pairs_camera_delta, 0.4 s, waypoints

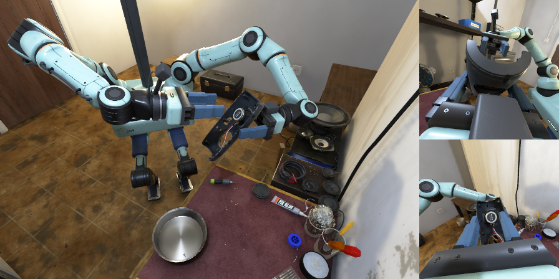R 13 -86 521, 94 -6 33, 30 64 -71, 46. L 74 -47 579, -95 15 -28, -31 -64 70, 88. Camera 624, -1 -74 -67

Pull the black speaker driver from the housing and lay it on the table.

R: position x=+60 y=+18 z=+39 rotation rx=+0.6 ry=-0.1 rz=-0.5 | L: position x=+0 y=+0 z=+0 rotation rx=+0.0 ry=+0.0 rz=+0.0 grip=-10
